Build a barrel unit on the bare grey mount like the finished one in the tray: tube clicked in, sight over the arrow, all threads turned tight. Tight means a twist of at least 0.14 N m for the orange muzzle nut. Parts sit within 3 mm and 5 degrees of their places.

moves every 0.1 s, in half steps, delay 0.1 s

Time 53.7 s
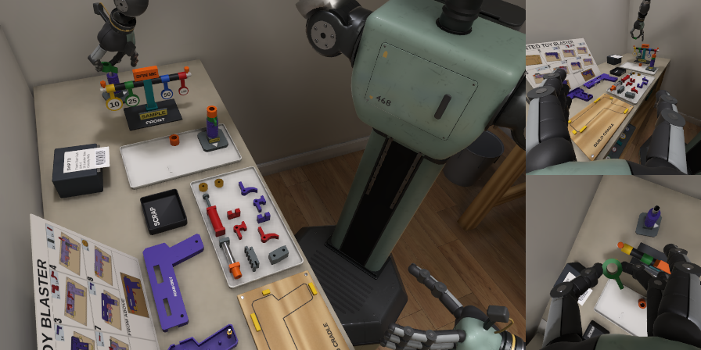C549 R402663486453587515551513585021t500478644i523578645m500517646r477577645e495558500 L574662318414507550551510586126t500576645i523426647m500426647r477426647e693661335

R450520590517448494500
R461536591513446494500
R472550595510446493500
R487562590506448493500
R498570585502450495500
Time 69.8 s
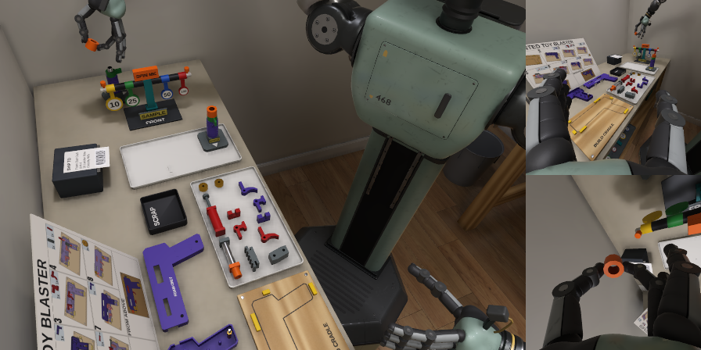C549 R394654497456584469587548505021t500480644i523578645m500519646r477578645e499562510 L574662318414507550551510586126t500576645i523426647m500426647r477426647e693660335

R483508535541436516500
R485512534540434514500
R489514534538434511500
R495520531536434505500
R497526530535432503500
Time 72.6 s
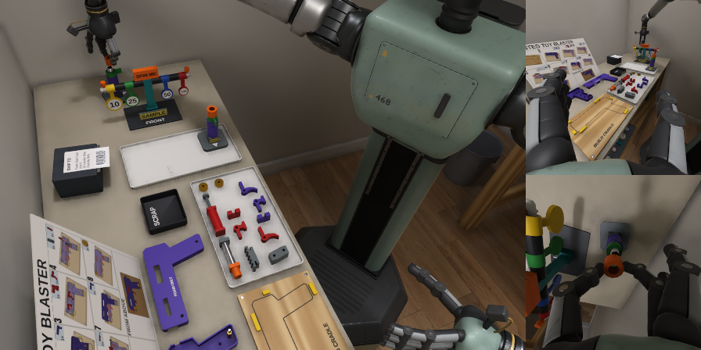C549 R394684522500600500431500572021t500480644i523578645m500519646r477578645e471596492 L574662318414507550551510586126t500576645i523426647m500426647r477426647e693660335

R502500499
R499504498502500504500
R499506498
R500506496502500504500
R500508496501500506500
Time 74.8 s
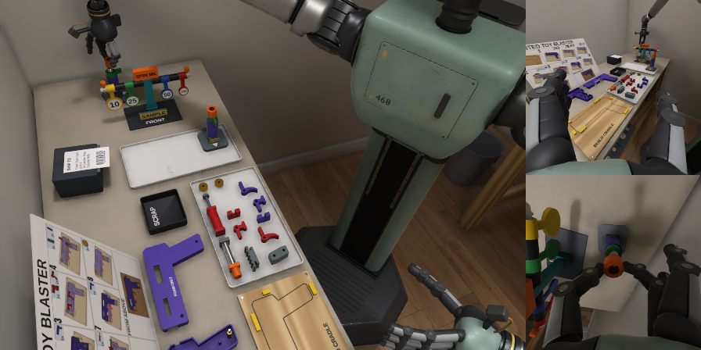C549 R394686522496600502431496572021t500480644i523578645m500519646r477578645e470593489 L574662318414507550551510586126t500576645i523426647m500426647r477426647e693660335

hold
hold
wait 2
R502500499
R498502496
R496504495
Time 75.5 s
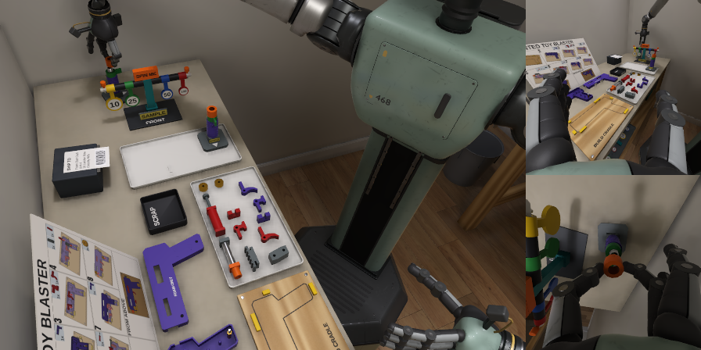C549 R394686522496600502431496572021t500480644i523578645m500519646r477578645e470593489 L574662318414507550551510586126t500576645i523426647m500426647r477426647e693660335

R494504496
R496506497
R500506500
R502508499
R503508501
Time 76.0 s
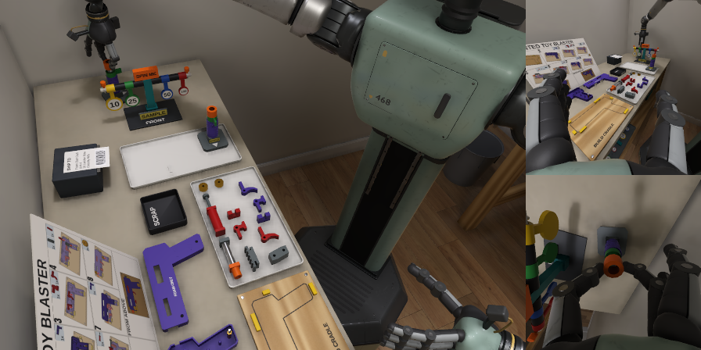C549 R392688522496600502431496572021t500480644i523578645m500519646r477578645e470596490 L574662318414507550551510586126t500576645i523426647m500426647r477426647e693660335

R503508501
R503496501
R503496501
hold
hold
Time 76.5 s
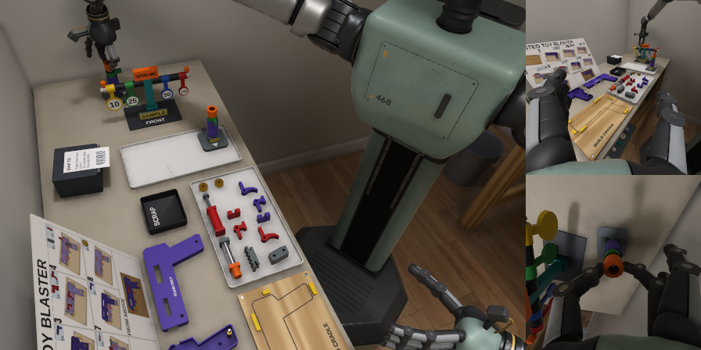C549 R392689522496600502431496572021t500480644i523578645m500519646r477578645e470596490 L574662318414507550551510586126t500576645i523426647m500426647r477426647e693660335

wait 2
R504500500t500531484i500499500m500451466
R504506500t500526488m500457473r500499500
R503512501500506500500t500522491m500462479
R503510501498526501500t500519493m500466483
R503508501498548501500t500517494m500468484
R503506501498570501500m500469485r500501500
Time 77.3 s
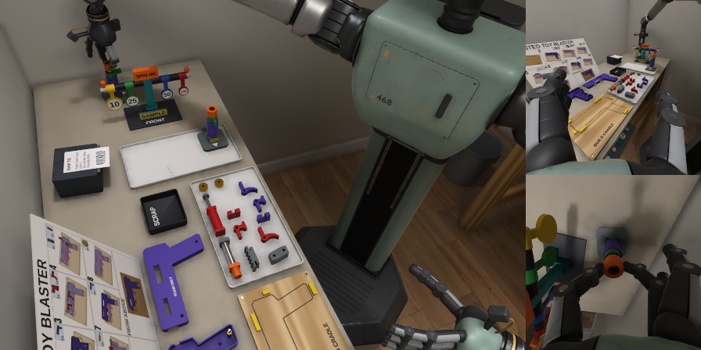C549 R392689522495600502441496580022t500480644i523577645m500519646r477577645e470596490 L574662318414506550551510586126t500576645i523426647m500426647r477426647e693660335

R503508501496584502500t500516494
R503508501496590502500m500471486
R503506501496590500500t500516495m500471487
R502506499496590500500t500517494m500471486
R502506499496592502500m500470486
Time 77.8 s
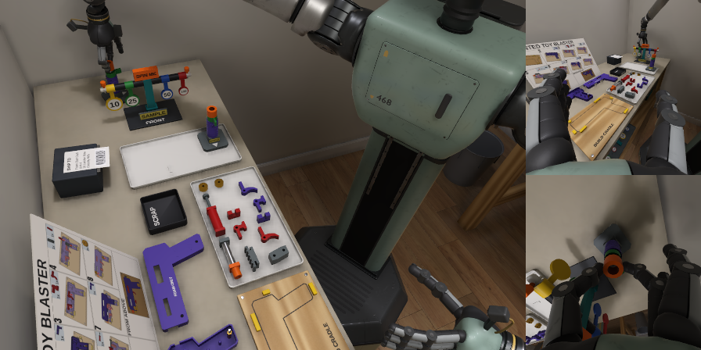C549 R392689522496600502514499599022t500479644i523577645m500519646r477578645e471593491 L574662318414506550551510586126t500576645i523426647m500426647r477426647e693660335

R502508499496592502500
R503506501496592502500
R501506502496592502500
R501508502496590502500
R501508502496590502500
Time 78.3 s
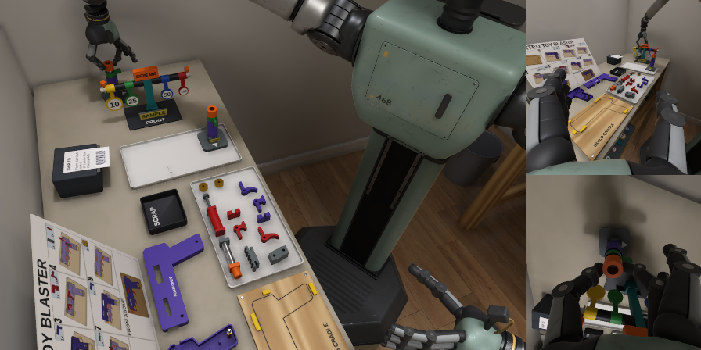C549 R392689522496600502584503555022t500478645i523577645m500519646r477578645e472592493 L574662318414506550551510586126t500576645i523426647m500426647r477426647e693660335

R503508501496590502500
R501506502496590500500
R501508502496584500500
R501508502496570502500
R501508502498548501500
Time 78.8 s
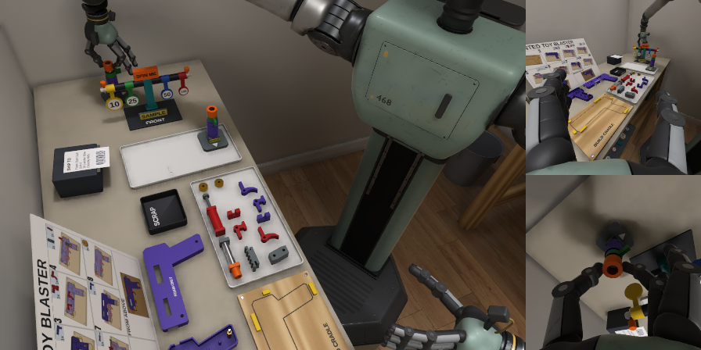C549 R392689521496600502598504479022t500478645i523577645m500518646r477578645e471595494 L574662318414507550551510586126t500576645i523426647m500426647r477426647e693660335

R501508502498524501500
hold
Rt500519493i500501500
hold
R501496502t500511497m500483494
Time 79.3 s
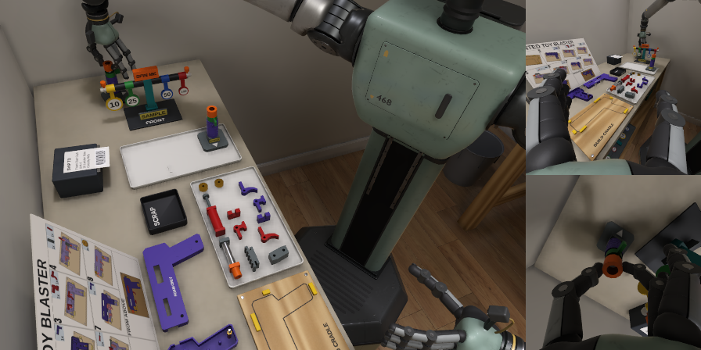C549 R392689521496600502593505463022t500478645i523578645m500518646r477578645e471596494 L574662318414506550551510586126t500576645i523426647m500426647r477426647e693660335

R501490502t500501500i500499500m500498500
R502488504t500500499m500501500
Rt500500499
Rt500500499m500500499
Rt500499500
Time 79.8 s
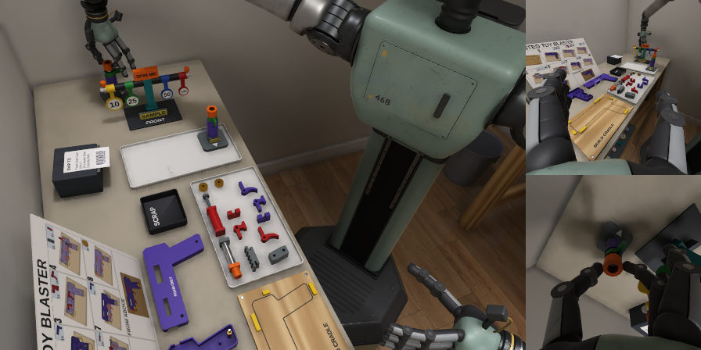C549 R392688522496600502593504463027t500476645i523577645m500521646r477578645e472594494 L574662319414507550551510586126t500576645i523426647m500426647r477426647e693660335

R504496498500494500500t500496500i500502499m500504500r500502499
R504498498502482499500t500493500i500513493m500508500r500512493
R504498500502458499500i500515492r500517491
R505498502502426499500t500497500i500519489m500504500r500516490
R503496501504404500500i500513491r500513491
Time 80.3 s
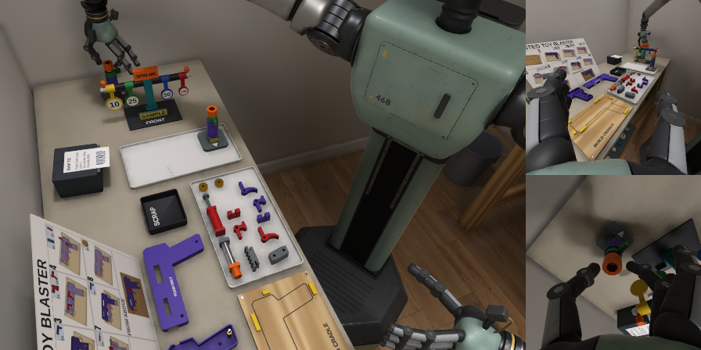C549 R392688522496600502600504495040t500470645i523592637m500528646r477594636e472593494 L574662318414507550551510586126t500576645i523426647m500426647r477426647e693660335

R503496501504396500500i500509493r500505495
R504496500504394498500i500504496r500508493
R504498500504394498500r500504497
R503498501504396500500i500507494r500503498
R505498502504398498500r500503497
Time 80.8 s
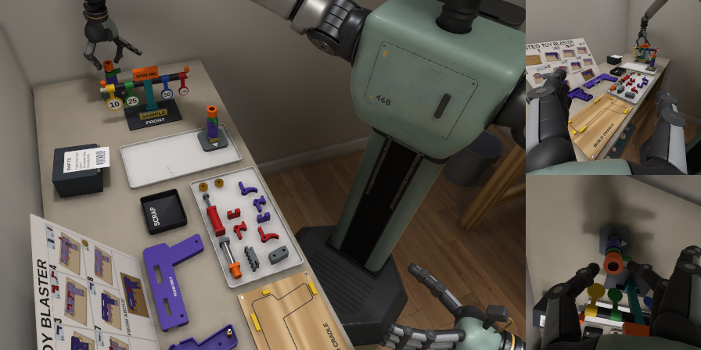C549 R392688522496600502558501581040t500470645i523598633m500528646r477600631e472591491 L574662318414507550551510586126t500576645i523426647m500426647r477426647e693660335

R504498500504396498500i500504496
R503498501502396499500r500503497
R503498501502394499500r500504496
R504498500504396498500
R504496500504412498500
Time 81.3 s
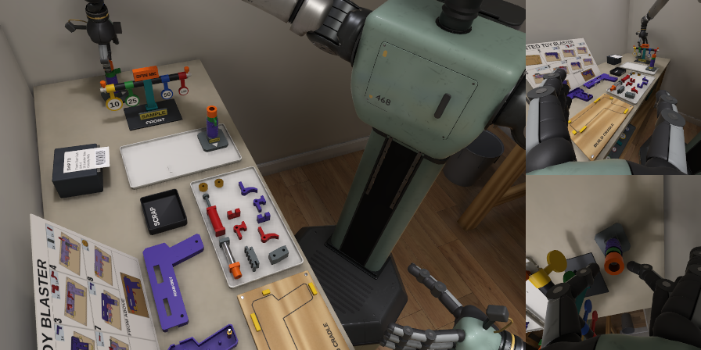C549 R392688522496600502464497593040t500470645i523602629m500528646r477600632e470594490 L574662319414507550551510586126t500576645i523426647m500426647r477426647e693660335

R503496501502440499500
R503498501500466500500
hold
hold
hold
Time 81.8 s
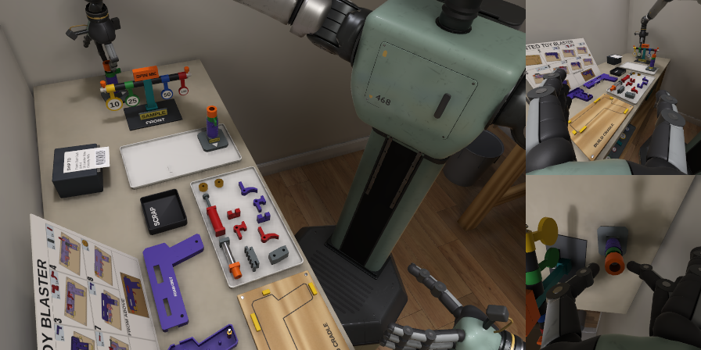C549 R392688522496600502438496578040t500470645i523602629m500528646r477600632e470596490 L574662318414507550551510586126t500576645i523426647m500426647r477426647e693660335

R502498499500498500500t500503500m500498501r500503497
R500498500500490500500t500505500m500496501
R498498501500488500500t500505500m500496500
Rt500505500m500495500
Rt500505500m500494500
Rt500502500m500498500
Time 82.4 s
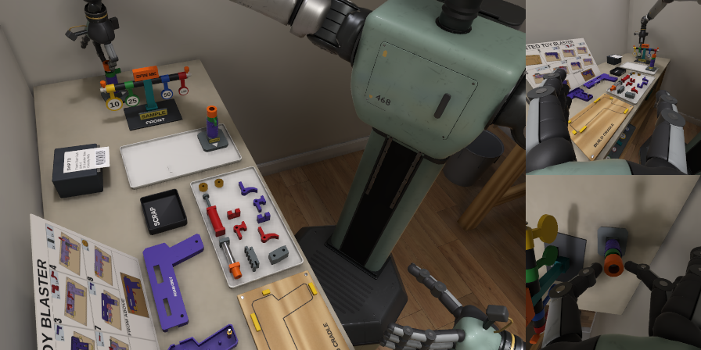C549 R391688522496600501433496574030t500475645i523602629m500523647r477599632e470597491 L574662319414507550551510586126t500576645i523426647m500426647r477426647e693660335

R503498501t500509498i500498502m500487496r500502498
R503504501t500522491i500496503m500467484r500499500
R503508501498508501500t500533482i500494505m500453469r500497502
R503510501498528501500t500532483i500494505m500455471r500496503
R503508501498552501500t500531484i500494505m500456472r500496503
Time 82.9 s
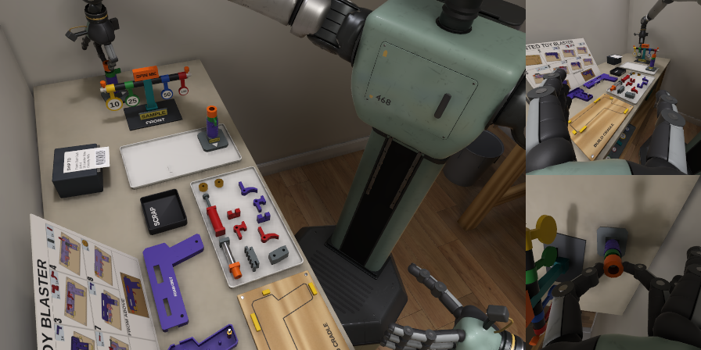C549 R391689522496600501437496577022t500480644i523598633m500519645r477594637e470598491 L574662318414507550551510586126t500576645i523426647m500426647r477426647e693660335

R503506501496574502500i500493505m500455472r500498502
R503506501496586502500t500531484i500493504m500454470r500499501
R503506501496592502500i500493504
R503506501496592502500i500493504r500499500
R503508501496592502500i500494504
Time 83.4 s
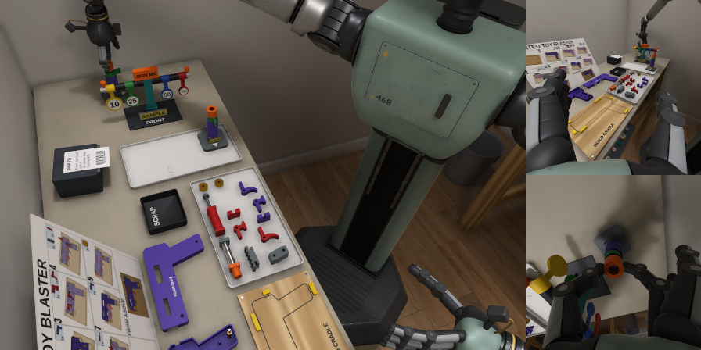C549 R391689522495600502504499600021t500480644i523588639m500519645r477590640e471594491 L574662318414507550551510586126t500576645i523426647m500426647r477426647e693660335

R502508499496592502500i500494503m500454471
R503506501496590502500i500494503m500454470
R501508502496590500500t500532483i500494503
R500508500494592501500
R500508500495592503500
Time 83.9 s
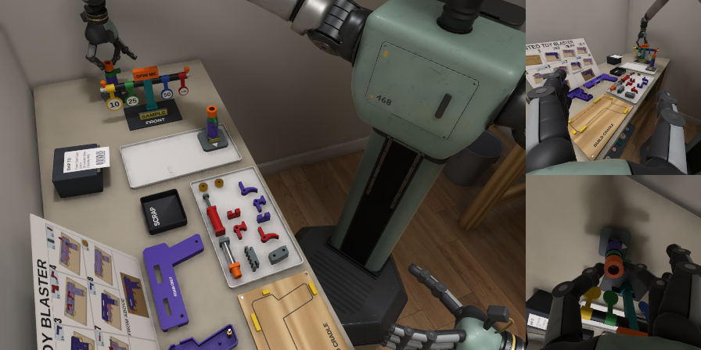C549 R391689522496600502578502563021t500480644i523579644m500519645r477584643e471594492 L574662318414506550551510586126t500576645i523426647m500426647r477426647e693660335

R502508499496592502500t500533482m500453469
R502508499496592502500
R500508500496584502500
R500508500496572502500m500452469
R503508501496552502500
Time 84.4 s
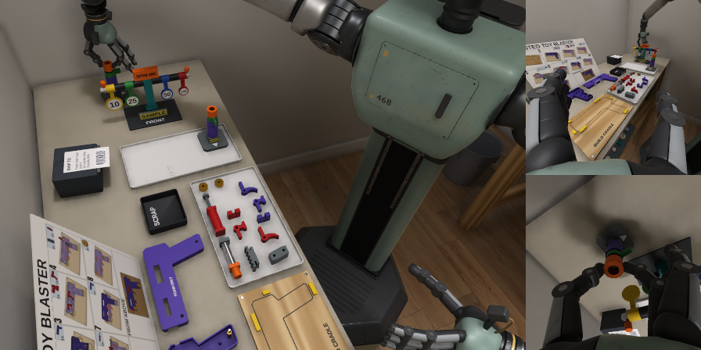C549 R391689522496600503599504486021t500480644i523578645m500519645r477584643e471596493 L574662318414507550551510586126t500576645i523426647m500426647r477426647e693660335

R503508501499526503500
hold
hold
R501494502t500523490m500466483r500503498
R501492502t500506498m500491498r500501500
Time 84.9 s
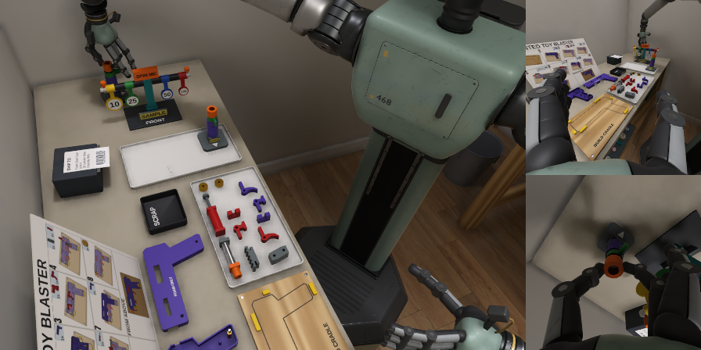C549 R392689522496600503595504470021t500480644i523578645m500519645r477584643e471596493 L574662318414507550551510586126t500576645i523426647m500426647r477426647e693660335

R501494502t500499500m500499500
Rm500500499
Rm500500499
R504496498500498500500t500500499m500500499r500499501
R504496498500488500500t500497500i500505498m500503501r500503498
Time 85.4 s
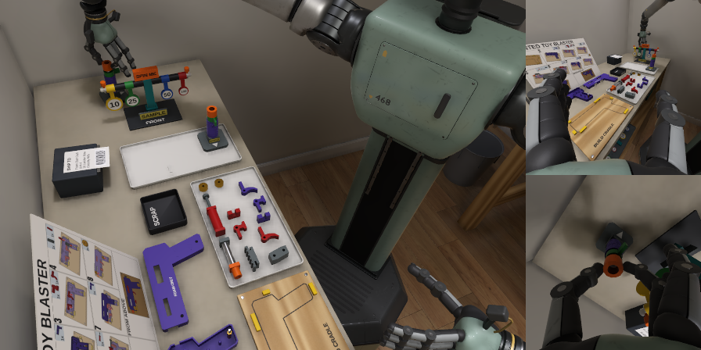C549 R391688522496600503595505470027t500477644i523578645m500522645r477585643e471595493 L574662318414507550551510586126t500576645i523426647m500426647r477426647e693660335

R503496501500470500500t500494500i500512493m500506501r500509494
R503496501502440499500t500493501i500516491m500507501r500511493
R505498502504412498500t500496501i500516490m500504501r500514489
R504498500504396498500i500513491
R504496500504396498500t500499500i500508493r500508493
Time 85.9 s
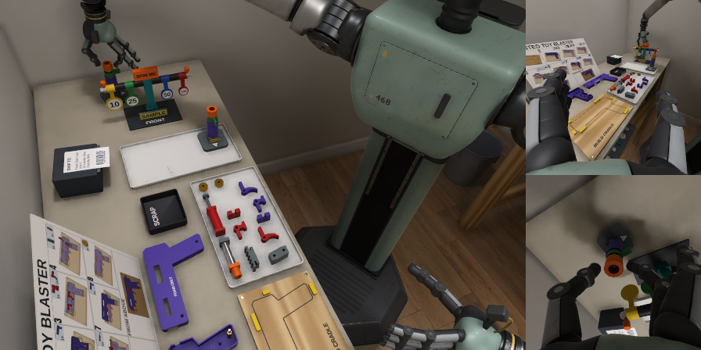C549 R391688522496600502597503522039t500471645i523595635m500528647r477595635e471593493 L574662318414507550551510586126t500576645i523426647m500426647r477426647e693660335

R504498500504394498500i500505495r500505496
R504498500504396498500i500503497
R503496501504396498500r500502499
R503496501504396498500
R505498502504396498500
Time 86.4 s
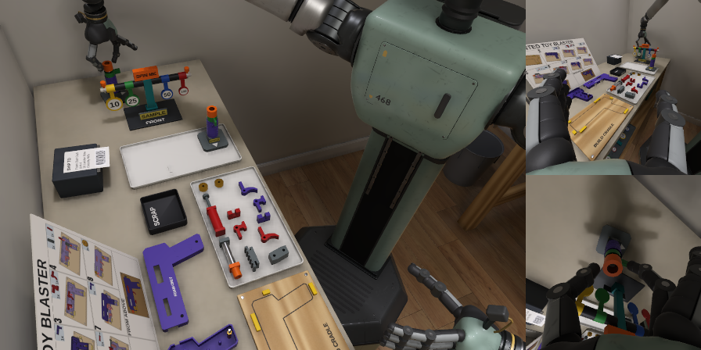C549 R391688522496600503534499594040t500470645i523602629m500528647r477603629e471593490 L574662318414507550551510586126t500576645i523426647m500426647r477426647e693660335

R505498502503396496500i500501500
R503498501503396496500r500501499
R503498501501400497500
R504498500502426499500
R504498500502456499500
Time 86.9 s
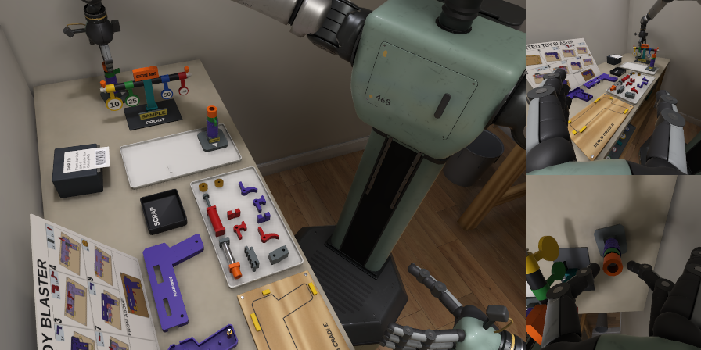C549 R391688522497600503444496583040t500470645i523603629m500528647r477601630e469598490 L574662318414507550551510586126t500576645i523426647m500426647r477426647e693660335

R501496497500480500500
hold
hold
R504498500500500500500
hold
hold
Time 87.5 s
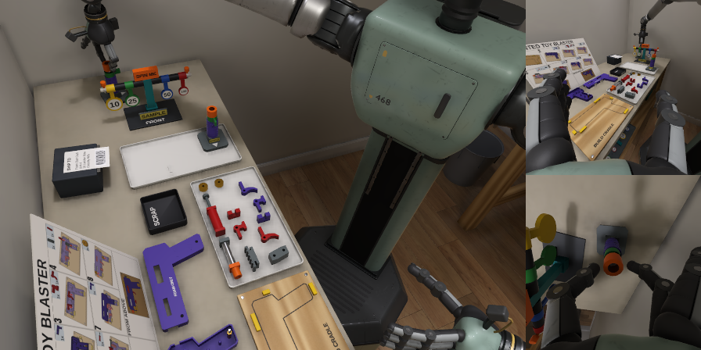C549 R391688522497600503433496574040t500470645i523603629m500528647r477601630e469598490 L574662318414507550551510586126t500576645i523426647m500426647r477426647e693660335

Rt500501500m500498500
R502496499500502500500t500505500m500494500
R502494499
R502494499500502500500m500494500
R502496499t500504500m500495499
Rt500504500
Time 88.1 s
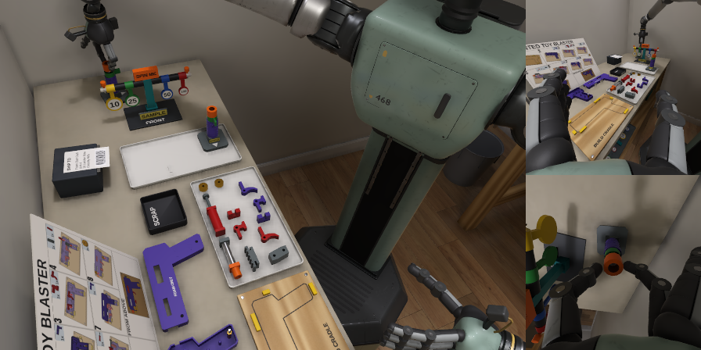C549 R391688522497600503434496575028t500475645i523603629m500521647r477601630e469599490 L574662318414507550551510586126t500576645i523426647m500426647r477426647e693660335

Rt500503499m500494498r500501499
R504502500t500516494i500497502m500474489r500499501
R504510500499504503500t500529486i500494505m500457474r500496503
R503512501499522503500t500535480i500494505m500451464r500494505
R503508501498542501500t500533482i500494505m500452466r500493505
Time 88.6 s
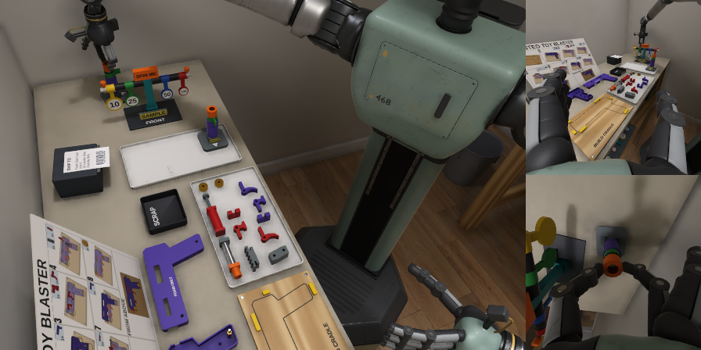C549 R391689522496600503439495579021t500479643i523598633m500518645r477598634e469598490 L574662318414507550551510586126t500576645i523426647m500426647r477426647e693660335

R503506501498564501500t500534482i500494505m500451465r500494505
R501506502496582502500t500533482i500493505r500493505
R501508502496590502500i500493505r500493504
R503506501496592502500
R503506501499592503500i500495503r500496502
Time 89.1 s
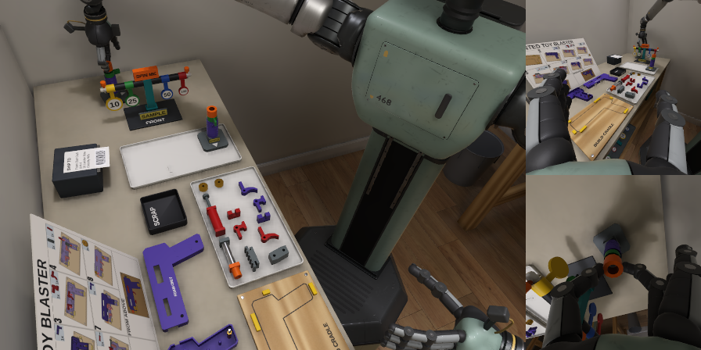C549 R391689521496600502508498600021t500479643i523589640m500518645r477587641e470595490 L574662318414506550551510586126t500576645i523426647m500426647r477426647e693660335

R501508502499590503500r500494503
R501506502496592502500i500497502r500493503
R504508503496594502500i500497502r500494503
R504508503496592502500r500495502
R502508504496590502500i500499500
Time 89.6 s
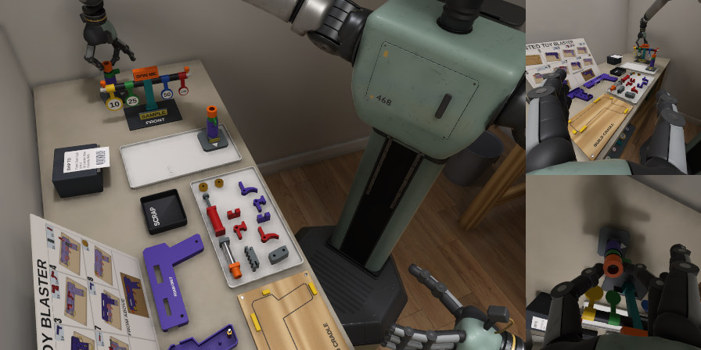C549 R391689521497600503580501561021t500479643i523584643m500518645r477579644e471594491 L574662318414506550551510586126t500576645i523426647m500426647r477426647e693660335

R502508504497592504500
R501508502497594504500
R503508501497592504500i500498501m500451466
R502508504496578502500i500496502
R502508504496560502500
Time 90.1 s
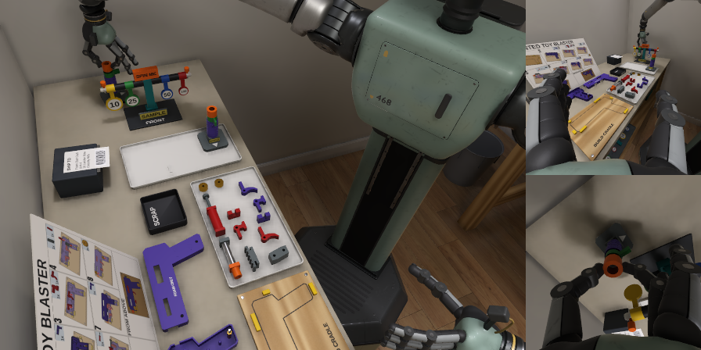C549 R391689521497600503599503484021t500479643i523582643m500518645r477577645e470597492 L574662318414507550551510586126t500576645i523426647m500426647r477426647e693660335

R504508503499536503500
hold
hold
R501496502t500530485i500499500m500457473
R502492504t500513495m500479492
